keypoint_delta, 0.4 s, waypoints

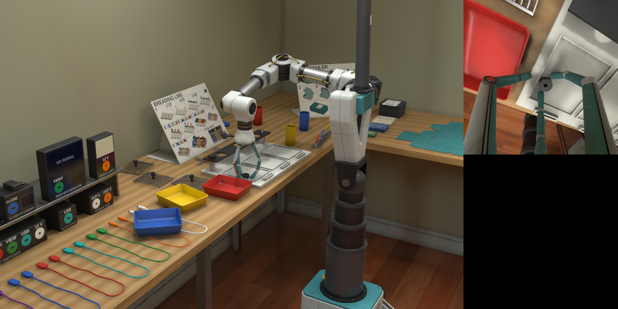R 53 914 2163, 0 100 0, 59 0 81, 47, tips 0 -29 199, 26 15 199, -26 15 200. Base. Camera 1794, 0 35 93, 100 0 0

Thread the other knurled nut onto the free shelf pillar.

R500500500508500512491500488t500507500i493496500m507496500 B500500500
